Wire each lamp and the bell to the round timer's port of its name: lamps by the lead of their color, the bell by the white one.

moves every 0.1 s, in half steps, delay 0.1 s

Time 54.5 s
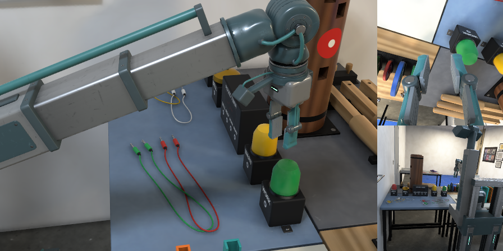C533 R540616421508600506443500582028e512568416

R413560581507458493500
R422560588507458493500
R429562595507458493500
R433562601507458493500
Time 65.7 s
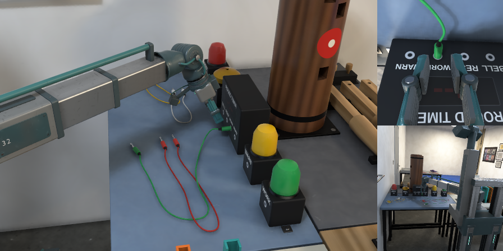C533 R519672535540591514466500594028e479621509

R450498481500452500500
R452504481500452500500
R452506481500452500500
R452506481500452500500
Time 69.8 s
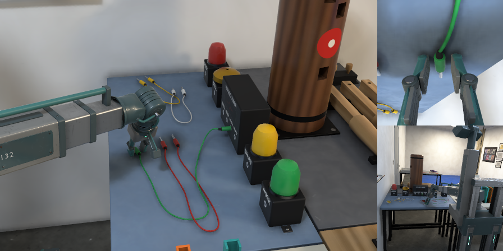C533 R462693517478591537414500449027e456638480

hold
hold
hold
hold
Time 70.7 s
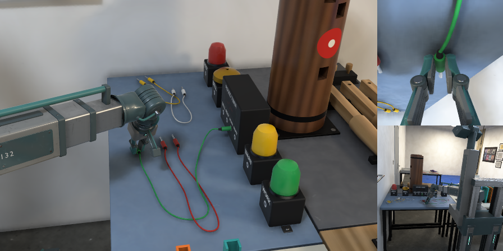C533 R463689517479591537413500451013e456633478

R540428458500542500500
R547458447500546500500
R554486438500548500500
R556496436500548500500
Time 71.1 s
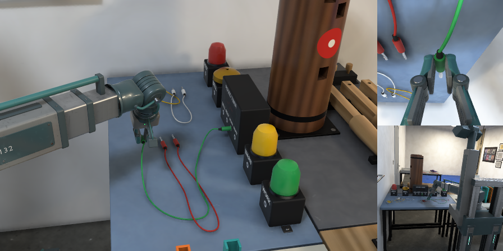C533 R469678509489591541404500474013e457626469

R558500436500548500500
R558502436500548500500
R558502434500548500500
R556502434500550498500
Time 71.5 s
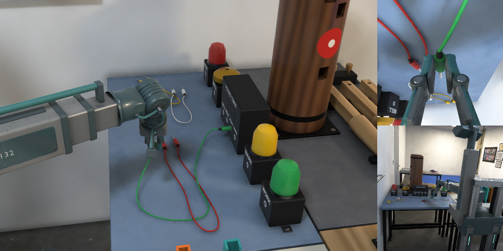C533 R479678498500590543400499502013e459626459

R556500434498550498500
R556502436498548498500
R558500436500548500500
R558502434500548500500
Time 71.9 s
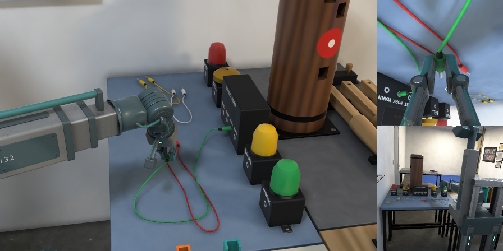C533 R489678487513591540405500531013e460626451

R556502434500548500500
R556502434498548500500
R556502434498548500500
R556500434500548500500
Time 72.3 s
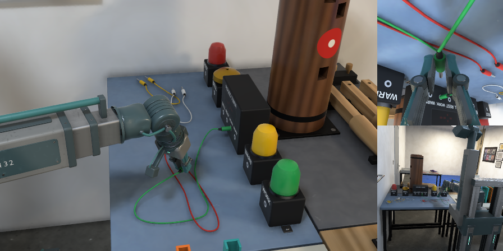C533 R499678476524591535418500557013e464626444

R556500434500548498500
R556500434500548498500
R556502434500548500500
R556502434500550500500
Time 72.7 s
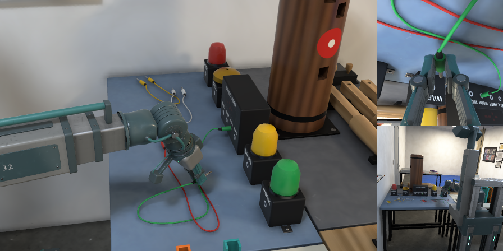C533 R509678464533590527438500578013e468626439

R556502434498550500500
R556502434498548500500
R559510442498546500500
R560518452500542500500
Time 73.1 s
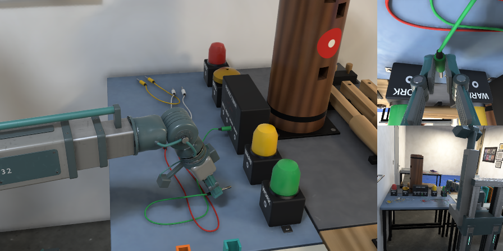C533 R519679453539591516463500593013e474626435

R556528472500534498500
R545532488500524498500
R528524497500514500500
hold
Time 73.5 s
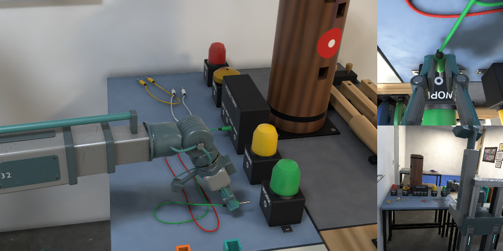C533 R528683448542591508482500598013e481631436

hold
R500500500
hold
R502500500
R510500503
R523500506
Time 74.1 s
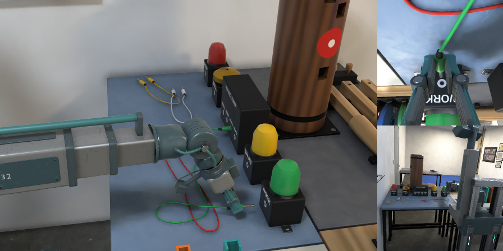C533 R529684448542591507484500599013e482631436

R535500507
R539500506
R535498507
R531498505
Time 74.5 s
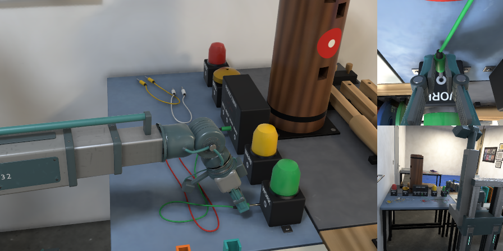C533 R535684449541591507484500599013e488631438

R531500505500500498500
R533500505
R535502507
R537502506500500498500
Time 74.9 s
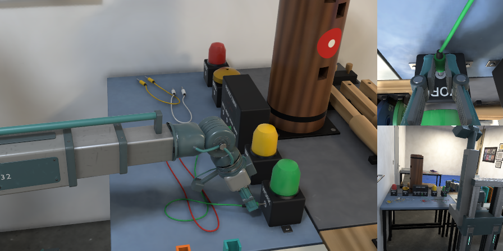C533 R540684450542591507484500599013e493631439

R537502506500500496500
R537502506
R526502503
hold
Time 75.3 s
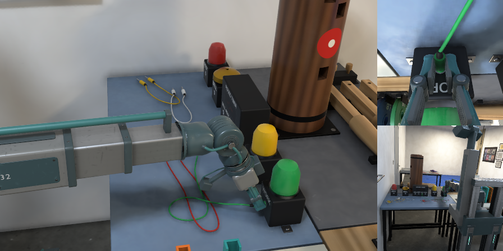C533 R544684451541591507484500599013e497631440

R514500503
R508500501502500496500
R502500502
R498498500500500498500
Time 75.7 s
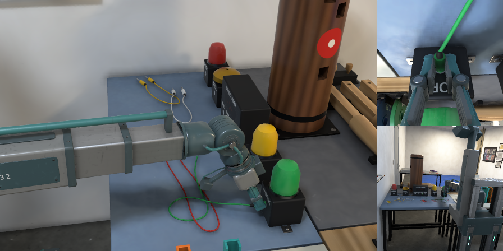C533 R544684451541591507483500599013e496631439

R496498500
hold
hold
R496498500500500500515
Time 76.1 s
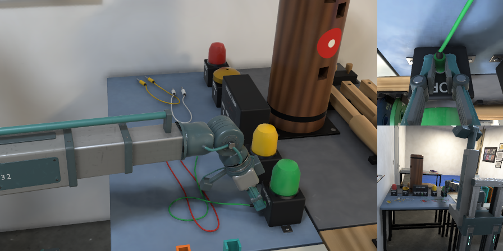C533 R544684451542590507483500599013e496631439

hold
hold
hold
hold
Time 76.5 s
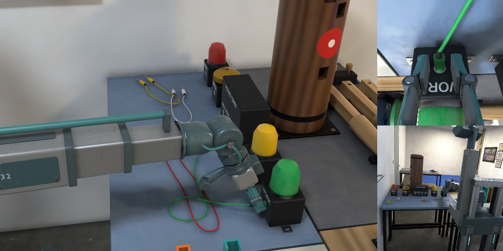C533 R543684451542591507483500599028e496631440

hold
R498492498
R492474497500498500500
R474452501500490500500
R450428507500478500500
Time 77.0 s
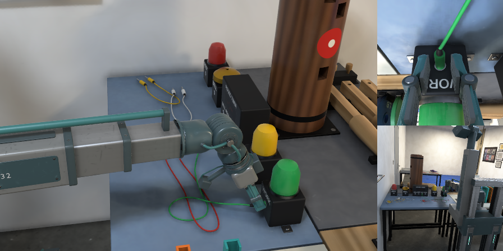C533 R542680451542591507482500598028e494628439

R437432534500468500500
R441454574500462500500
R451484611500462500500
R458500631500462502500
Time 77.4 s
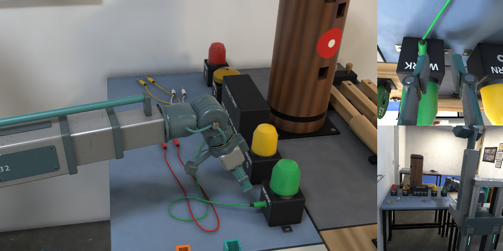C533 R532671461540590516462501593028e486620443

R461504634500462502500
R463504634502462500500
R463504634502464500500
R463506632502464500500
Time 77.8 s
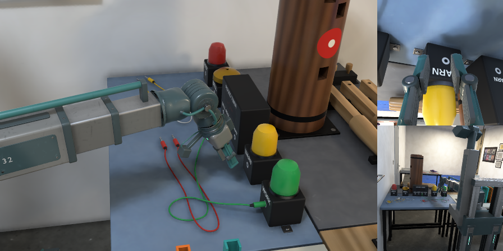C533 R525672484535591524443500582028e483621459

R463504632500464500500
R463506632500464500500
R461504632500464500500
R461504632502464502500
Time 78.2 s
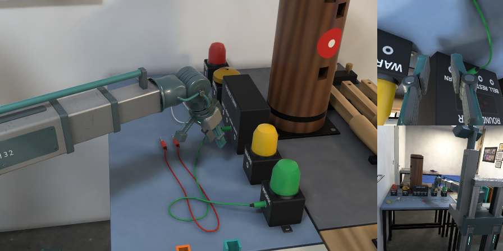C533 R518673507529591531426501568028e481622476

R461504632502464502500
R463504634502464500500
R461506634500464500500
R463506632500462500500
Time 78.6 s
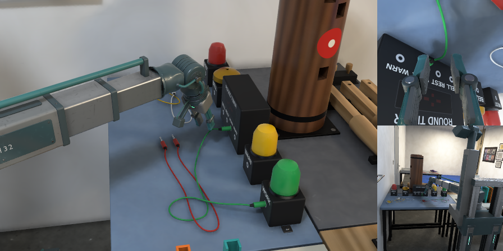C533 R511674530522591536414500550028e480622494

R461506632500462500500
R463504632502464500500
R461504632500464500500
R461504632500464502500
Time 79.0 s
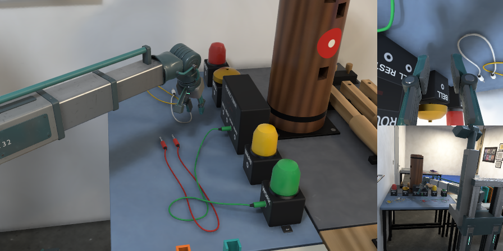C533 R504674554513591540405501530028e479623513

R461506632500464502500
R463506632502464502500
R461506632502464500500
R463504632500464500500
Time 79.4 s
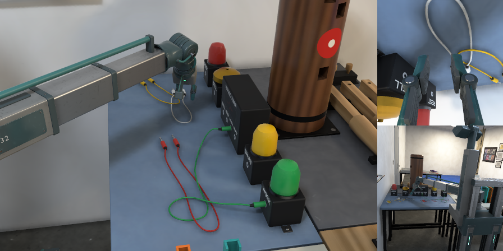C533 R498675577504591542400500509028e480624533

R462508630500464500500
R462516626500462500500
R468528606502466500500
R475536577500472500500
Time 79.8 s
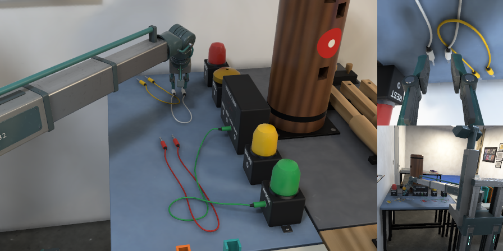C533 R491678598495591542401500486028e480626554

R486532544500482500500
R492520519
hold
hold
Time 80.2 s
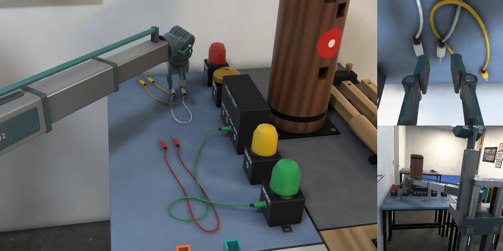C533 R489682604491591541402500479028e480630560

hold
R497510510500506500500
R494520521500510500500
R491534531500512500500
R491542531500512500500
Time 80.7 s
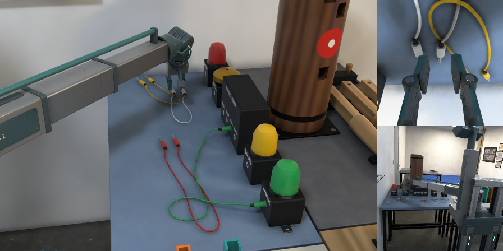C533 R488684606493591541402500482028e478632562

R492540523
R495534515
R499522506
hold
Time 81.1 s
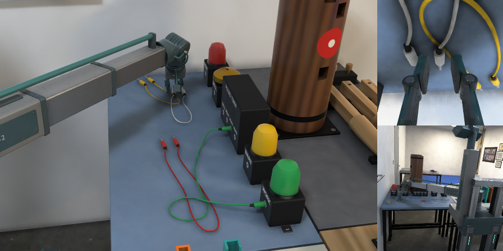C533 R487691610494591542401500486028e477638565

hold
R500500500500500500472
hold
hold
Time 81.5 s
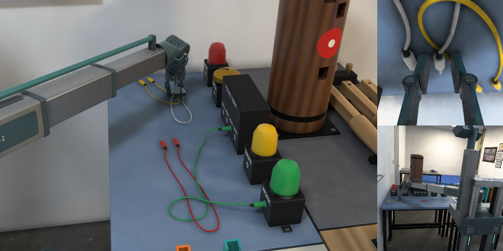C533 R487692610494591542401500486024e477638565

hold
hold
hold
hold
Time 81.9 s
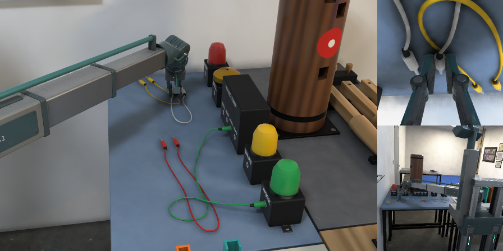C533 R487692610494591542401500486013e477638565

hold
R500496498508500501500
R500490498516500502500
R502482496528502503500
R499478494537498504500
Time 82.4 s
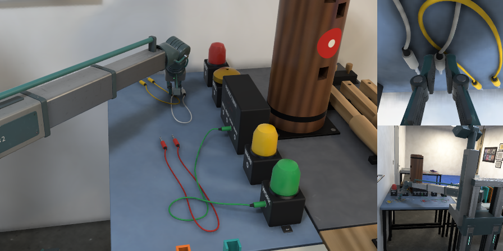C533 R487691610493587549401500486013e477639561

R491480493535488507500
R483486492527474505500
R477494490517462504500
R471500491508456501500
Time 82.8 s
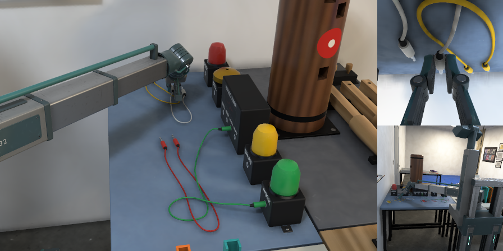C533 R485688608484577561403500475013e479641553

R471504491502452502500
R471506491498452500500
R475514492492460497500
R479520494487470493500
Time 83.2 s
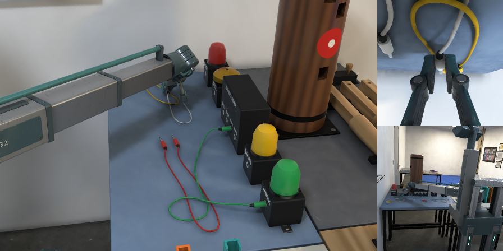C533 R480689607468577555414500449013e484642556

R488522497483482490500
R494520501483492490500
hold
R498506500
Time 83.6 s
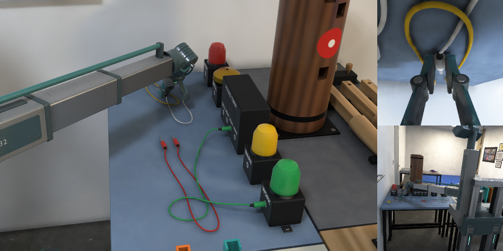C533 R478692606468584545418500443013e482642561

hold
hold
hold
R500500500500500498515
hold
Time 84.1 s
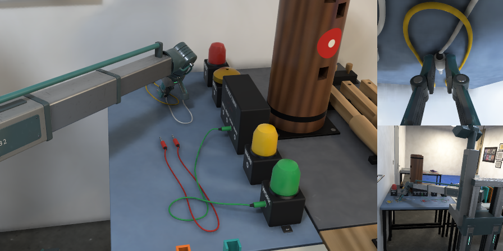C533 R478692606469584545418500443013e482642561

hold
hold
R500498502
R500484502
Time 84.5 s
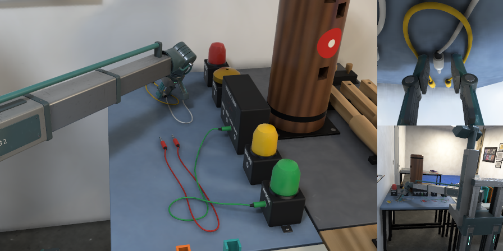C533 R478692606469584544418500443028e481642561

R497468510498500500500
R486456540494498497500
R471456575489494493500
R462464604487492491500
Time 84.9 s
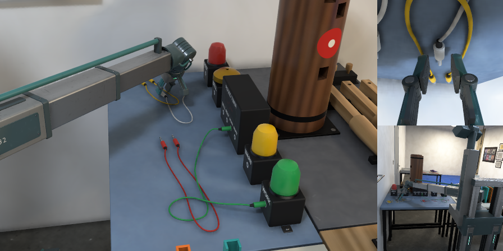C533 R477687610470585543418500442028e479636568

R459476613487492489500
R465484596489494491500
R473488571491496493500
R484494538
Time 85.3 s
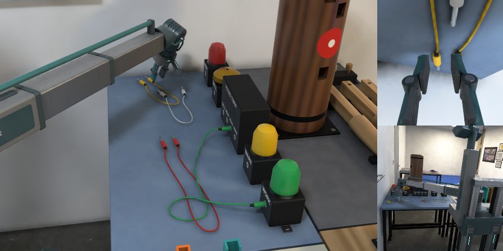C533 R470683628473590535421500439028e473630588

hold
hold
R500500500
hold
R500502502
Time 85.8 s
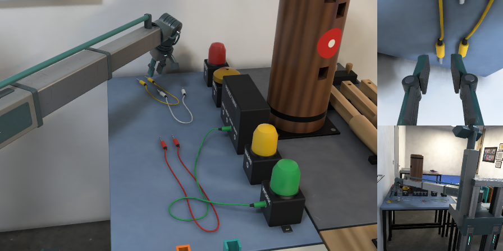C533 R469682631474591533421500438028e472630590

R493512509
R486524517
R478538524
R478544526
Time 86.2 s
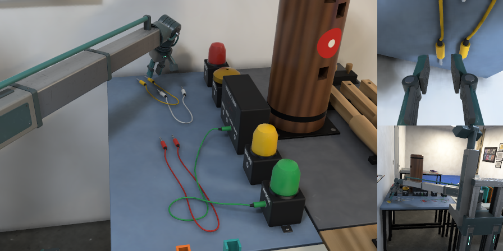C533 R467686633474591533421500438028e470633592

R484544520
R491538511
R496524504
hold
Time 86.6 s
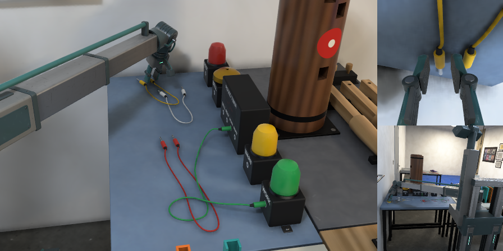C533 R465692636474591533421500438028e468639595

R500502500
R500500500500500500472
hold
R500500500
hold
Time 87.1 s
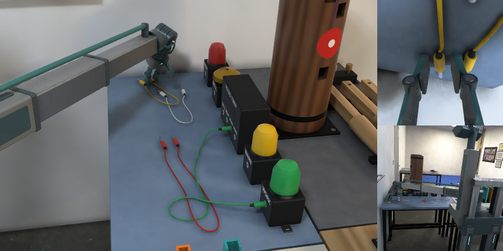C533 R465693636474591533421500438024e468639595

hold
hold
hold
hold
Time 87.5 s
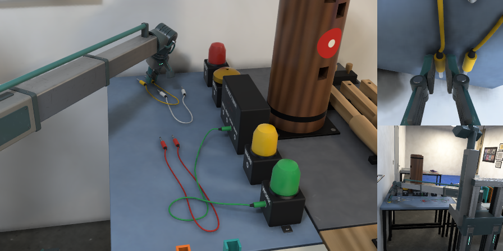C533 R465693636474591533421500438013e468639595

R500482498
R499460494500506500500
R500430478500518500500
R500414456500530500500
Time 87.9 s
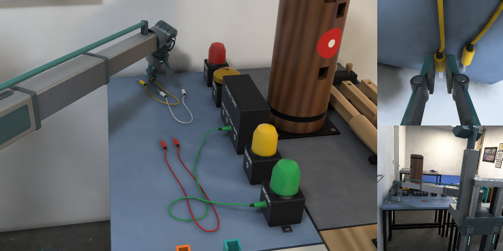C533 R465687635475591534419500441013e467634593

R500426422500540500500
R500454394500544500500
R500484373500544500500
R499496365500544500500
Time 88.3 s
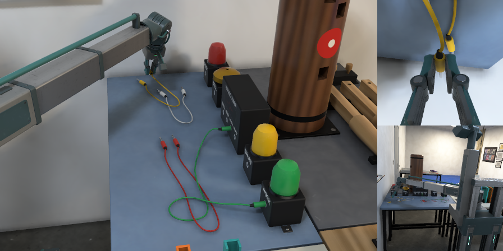C533 R465677619484591539407500463013e462626574

R497500364500544500500
R497502364500544500500
R499502365500544500500
R501502365500544500500
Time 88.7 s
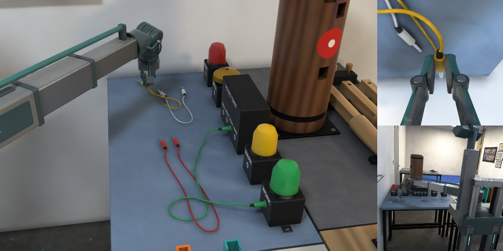C533 R465678595495590542401500489013e455626549

R499500363500544500500
R499500363500544500500
R499500363498542500500
R501502365498542500500
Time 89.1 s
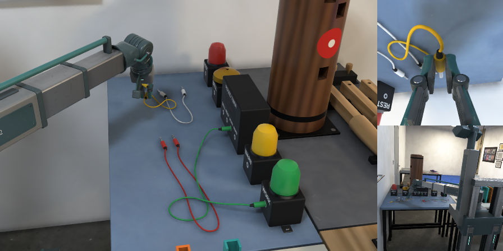C533 R465678571506590542401500515013e448626526

R507502365498544500500
R515502364500546500500
R527500367500548500500
R538500370500548500500
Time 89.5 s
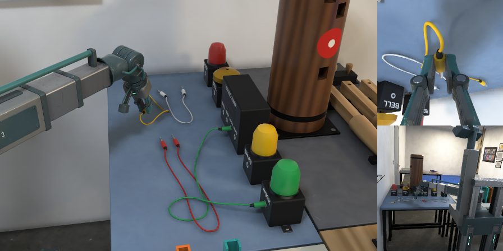C533 R467678548517590539409499541013e443626505

R550502375498548500500
R560502378498546498500
R573502384498546498500
R582502390500546500500
